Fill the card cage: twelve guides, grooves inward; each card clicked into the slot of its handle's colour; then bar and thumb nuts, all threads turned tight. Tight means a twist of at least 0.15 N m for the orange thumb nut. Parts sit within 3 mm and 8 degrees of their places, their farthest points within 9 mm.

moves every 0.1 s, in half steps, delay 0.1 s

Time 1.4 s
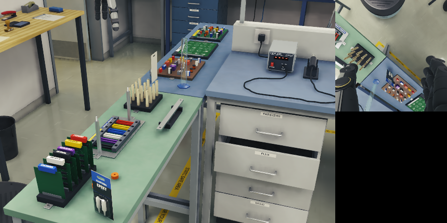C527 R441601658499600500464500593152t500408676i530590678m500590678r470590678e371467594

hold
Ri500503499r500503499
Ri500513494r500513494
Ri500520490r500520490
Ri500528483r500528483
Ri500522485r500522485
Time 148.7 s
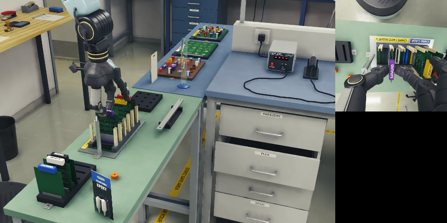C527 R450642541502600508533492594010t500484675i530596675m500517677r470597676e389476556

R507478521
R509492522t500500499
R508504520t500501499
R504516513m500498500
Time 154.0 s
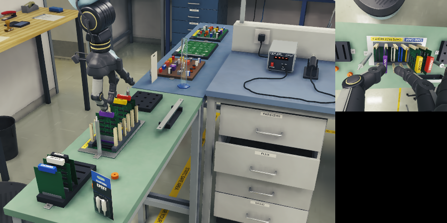C527 R451635543503600507537492592018t500475678i530625657m500517678r470623659e385474561

R475478429500576500500t500504498
R476492432500588500500t500504498
R476496441500590500500
R480498450500592500500
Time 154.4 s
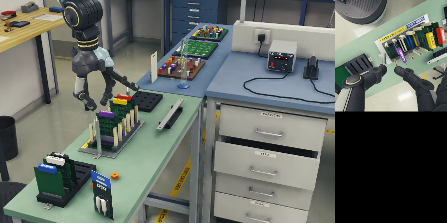C527 R446631529506600505581492559015t500478676i530625657m500517678r470623659e379470561

R482500451500592500500
R484500452499592502500
R484500452499592502500
R483500454497592501500
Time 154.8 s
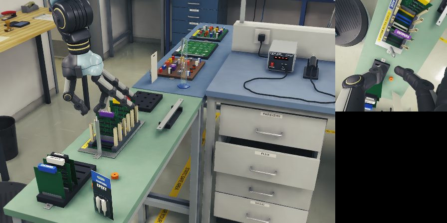C527 R442631519507600500600493494015t500479676i530625657m500517678r470623659e381471564

R482500451498592499500
R482500451500590500500e532516529
R482500451500590500500e538520532
R483502454499592502500e540524531
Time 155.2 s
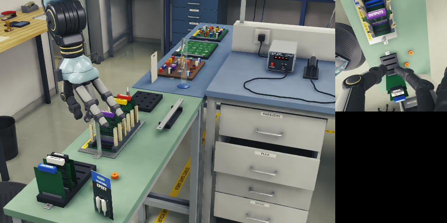C527 R438631508505600496574493433015t500479676i530625657m500517678r470623659e386473569

R484500452499592502500
R484500447497592501500
R482502442497590501500
R476508432500584500500
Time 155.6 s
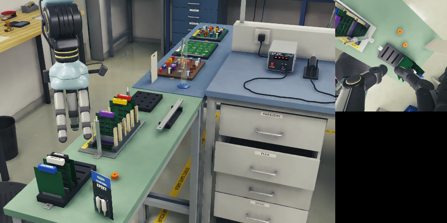C527 R434631497500600493514493401015t500479676i530625657m500517678r470623659e394478575

R473512424500574500500
R477522439500550500500
R487528462497526501500
R493526483
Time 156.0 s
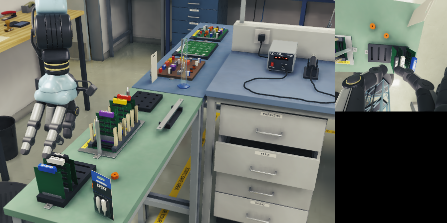C527 R429634484497600494469493405015t500479676i530625657m500517678r470623659e405487572

R498520495
hold
hold
hold
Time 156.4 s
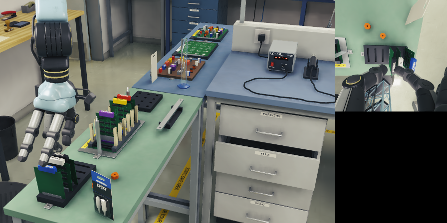C527 R429637483496600493467492406015t500479676i530625657m500517678r470623659e408489570

R491506496501500498500
R487514491
R488520492
R496520498
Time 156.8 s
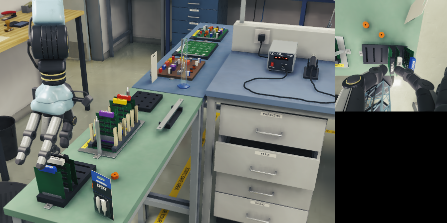C527 R427639481497600493467493406015t500479676i530625657m500517678r470623659e408489568

R505518498
R512514495
R516512495
R517510497
